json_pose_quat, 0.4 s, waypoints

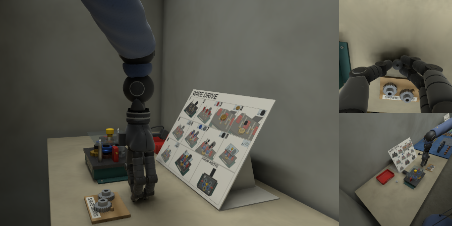R 579 -373 22, 0 0 -100, 1 -100 0, 17, tips 0 -19 176, 15 21 178, -15 20 178. Camera 341 -1029 323, 44 89 -14, 90 -44 3
{"arm": {"position": [0.579, -0.373, 0.022], "rotation": [0.001, 1.000, 0.005, 0.000], "gripper": 0.017, "thumb": [0.000, -0.019, 0.176], "index": [0.015, 0.021, 0.178], "middle": [-0.015, 0.020, 0.178]}}

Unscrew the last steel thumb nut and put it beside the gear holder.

{"arm": {"position": [0.578, -0.373, 0.021], "rotation": [0.002, 1.000, 0.005, -0.001], "gripper": 0.036, "thumb": [0.000, -0.031, 0.176], "index": [0.015, 0.028, 0.178], "middle": [-0.015, 0.028, 0.178]}}
